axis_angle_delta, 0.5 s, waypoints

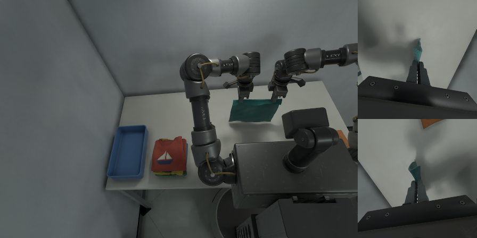R 460 -84 234, -2 1 -100, -100 9 2, 4. L 472 78 235, -1 1 -100, 100 -8 -1, 4. Base. Camera -182 278 1074, 55 13 -83, 1 -99 -14

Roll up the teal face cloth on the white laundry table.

right position: -3.9 0.0 3.2; rotation: 0.02 0.78 0.63 3.9; gripper: 0.1
left position: -4.5 0.1 3.3; rotation: 0.05 0.84 0.54 3.7; gripper: 0.1
